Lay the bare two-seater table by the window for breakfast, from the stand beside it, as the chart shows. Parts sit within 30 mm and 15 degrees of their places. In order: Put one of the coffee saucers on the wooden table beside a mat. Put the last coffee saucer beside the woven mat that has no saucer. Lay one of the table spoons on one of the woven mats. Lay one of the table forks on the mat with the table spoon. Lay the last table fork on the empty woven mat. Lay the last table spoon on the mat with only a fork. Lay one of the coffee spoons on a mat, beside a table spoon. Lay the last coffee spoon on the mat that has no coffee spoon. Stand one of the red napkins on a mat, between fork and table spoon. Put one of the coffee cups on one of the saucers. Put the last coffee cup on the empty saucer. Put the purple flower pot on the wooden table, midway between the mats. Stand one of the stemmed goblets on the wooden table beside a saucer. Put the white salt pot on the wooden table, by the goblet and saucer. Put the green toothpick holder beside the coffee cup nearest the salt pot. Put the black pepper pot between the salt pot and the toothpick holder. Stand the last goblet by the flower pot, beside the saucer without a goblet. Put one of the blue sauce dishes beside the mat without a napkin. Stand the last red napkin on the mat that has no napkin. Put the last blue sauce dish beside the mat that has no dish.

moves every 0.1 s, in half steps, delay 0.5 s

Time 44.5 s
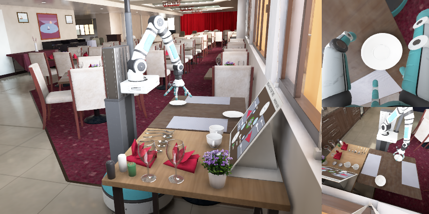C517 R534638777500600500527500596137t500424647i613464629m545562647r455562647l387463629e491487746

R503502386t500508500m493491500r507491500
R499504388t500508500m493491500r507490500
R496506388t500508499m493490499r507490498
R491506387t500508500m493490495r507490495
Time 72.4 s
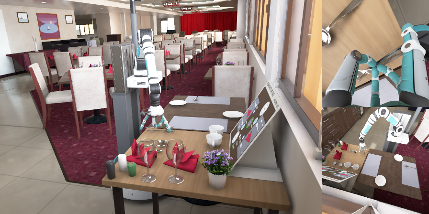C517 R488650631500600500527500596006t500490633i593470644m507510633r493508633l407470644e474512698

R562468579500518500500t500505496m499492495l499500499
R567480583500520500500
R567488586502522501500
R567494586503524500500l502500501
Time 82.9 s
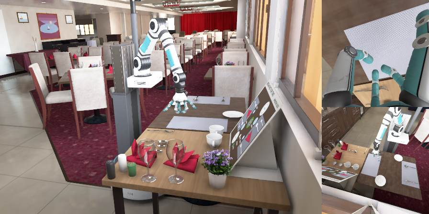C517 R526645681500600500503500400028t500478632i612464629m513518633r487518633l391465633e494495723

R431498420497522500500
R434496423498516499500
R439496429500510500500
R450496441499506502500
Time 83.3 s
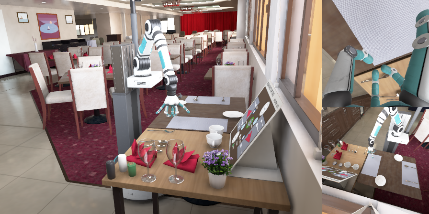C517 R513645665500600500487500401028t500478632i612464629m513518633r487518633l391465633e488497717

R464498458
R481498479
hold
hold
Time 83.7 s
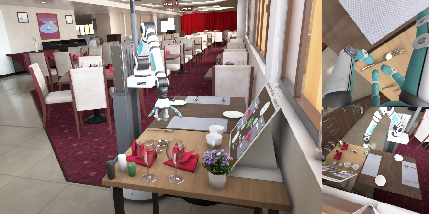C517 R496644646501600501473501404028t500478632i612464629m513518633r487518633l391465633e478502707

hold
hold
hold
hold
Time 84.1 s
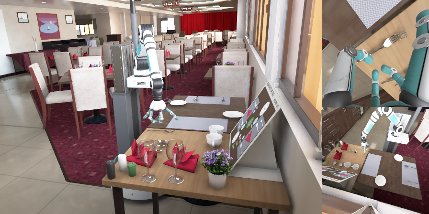C517 R491644640500600500472500404028t500478632i612464629m513518633r487518633l391465633e476504705

R502498504
hold
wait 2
R505512504
R509526505500502500500
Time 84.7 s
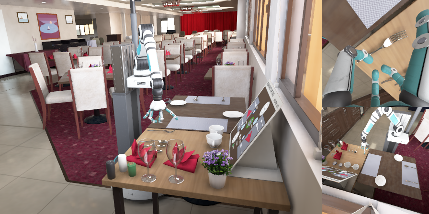C517 R491644640500600500472500404028t500478632i612464629m513518633r487518633l391465633e476504705

R509540505
R509548505500502500500
R506546502
R502538504
R500530503
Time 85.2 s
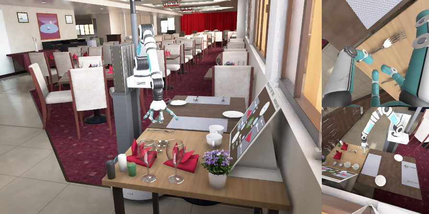C517 R492645640500600500472500404028t500478632i612464629m513518633r487518633l391465633e476505704

R499522502
R499510502
hold
hold
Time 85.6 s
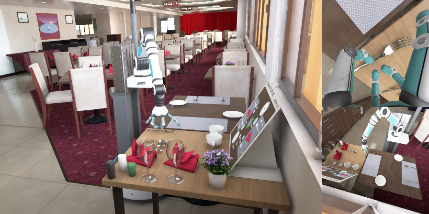C517 R494655641500600500471500404028t500478632i612464629m513518633r487518633l391465633e479511700

hold
hold
Rt500503500m498497500r502497500
Rt500505500m497496500r503496500
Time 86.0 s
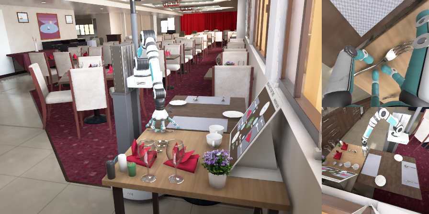C517 R494660641500600500471500404028t500478632i612464629m513518633r487518633l391465633e479514697

Rm497496500r503496500
Rt500505500m497496500r503496500
Rt500504500m497496500r503496500
Rt500505500m497496500r503496500
Rt500505500m497495499r503496499
Rt500505500m497495499r503496499
Rt500505500m497496500r503496500
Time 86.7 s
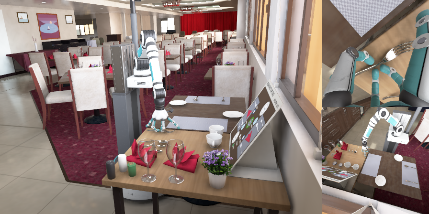C517 R494660641500600500471500404020t500483632i612464629m510514633r489515633l391465633e479514697

Rt500505500m497496500r503496500
Rt500502498m499499498r501499498
Rt500503496i499500502m497497496r502497496l498499498
R499502502t500505494i496501504m496496494r503496494l502500502
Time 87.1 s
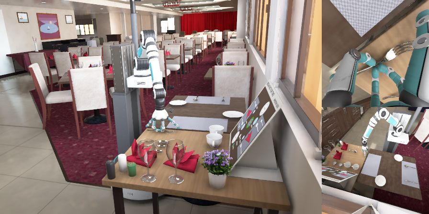C517 R494660641500600500471500404008t500489632i612464629m507510633r492510633l391465633e479514697

Ri494502505m497496496l505501504
Rt500506496i494502505l506502505
Ri494502505r503495496l506502504
Ri494502505l505502503
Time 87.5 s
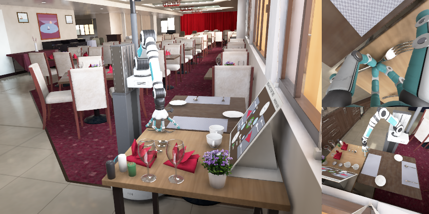C517 R494660641500600500471500404006t500490634i612464629m507508634r493509634l391465633e479514697

Ri494502504l503501502
Ri494502504l506502504
R499488502i493502504l507502504
R499472502i493502504l505502503
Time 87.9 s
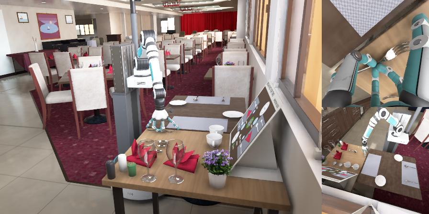C517 R494660641500600500471500404006t500490632i607465634m506508632r493510633l395466636e479514697

R499458502i493502504l503501501
R500450503t500506495i494502503l503501501
R500458503i495502503
Ri496501502l504501502
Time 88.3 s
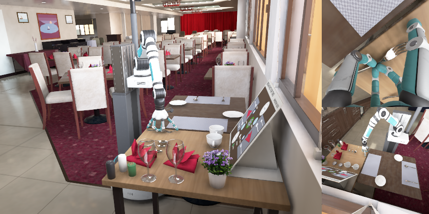C517 R494660641500600500471500404006t500490633i600467639m506508632r493510633l401468640e479514697

hold
R499498502
hold
hold
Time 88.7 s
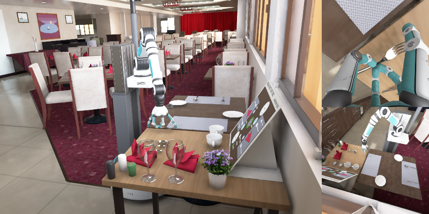C517 R494652641500600500471500404005t500490633i592470643m506508632r493510633l408470644e478508702

hold
R510498513500492500500
R521496525500480500500
R524496530500472500500
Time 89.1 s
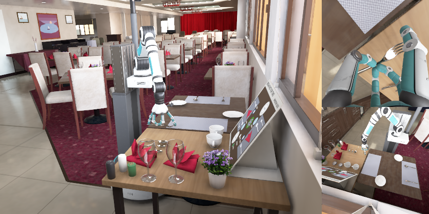C517 R494650641500600500471500404005t500490633i589471645m506508632r493510633l411471645e478508702

R523496529500466500500
R520496526500464500500
R520496526501464498500
R520498526501462498500
R520496526500462500500
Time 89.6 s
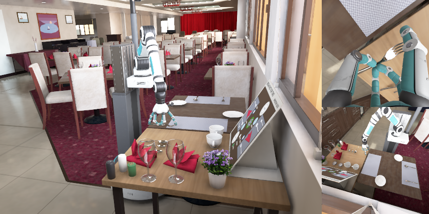C517 R496650643500600500478500403005t500490633i589471645m506508632r493510633l411471645e479507703

R521496528500464500500
R523496526500464500500
R520498526500464500500
R520498526501464498500r502495497
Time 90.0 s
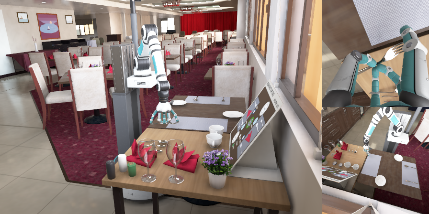C517 R501650649500600500504500400005t500490633i589471645m506508632r493510633l411471645e482505706

R521498525501464498500
R521498525500464500500
R520500526498464499500
R520500526498464499500
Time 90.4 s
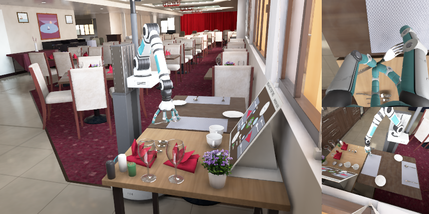C517 R506650655499600500531500405005t500490633i589471645m506508632r493510633l411471645e484503708

R520500526500464500500
R520500526500464500500
R520500526501464498500
R520500526501464498500
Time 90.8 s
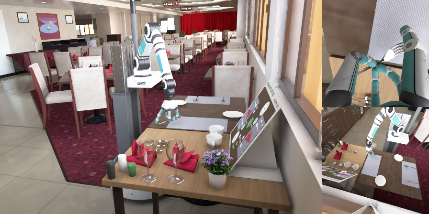C517 R511650660500600500559501419005t500490633i589471645m506508633r493510633l411471645e488502711

R520502526500462500500
R521502525500464500500
R523504526500464500500
R523508529500466500500
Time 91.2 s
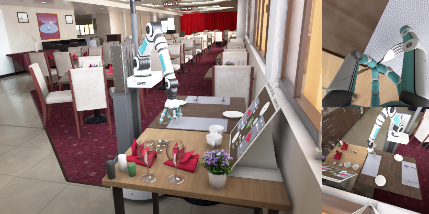C517 R515650665500600500577500436005t500490633i589471645m506508633r493510633l411471645e490501713

R522520531500478500500
R520530526
R512532517501498498500
R503526505
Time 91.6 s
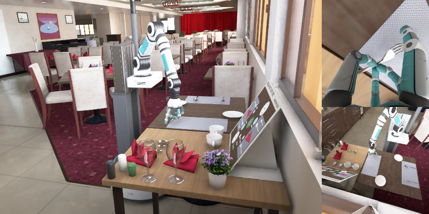C517 R521651671500600500593500462005t500490633i589471645m506508633r493510633l411471645e494501716

R499516502
hold
hold
R499498502r501494497
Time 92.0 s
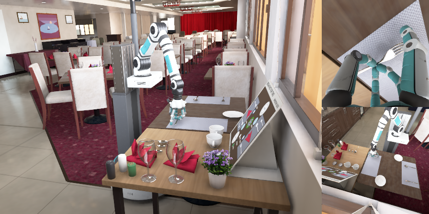C517 R525655677499600500597501475005t500490633i589471645m506508633r493510633l411471645e498503716

hold
hold
hold
hold
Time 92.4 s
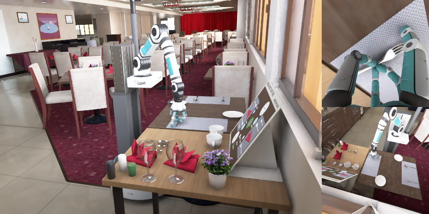C517 R526659677500600500597500476005t500490633i589471645m506508633r493510633l411471645e499505714

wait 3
R499498502500500500500t500505496m498497498r501496498
Rt500501499m500499500r500499500
Rt500499500m500501500r500501500
hold
Rt500498500m501501499r500502499
Rt500498500m501501499r499502499
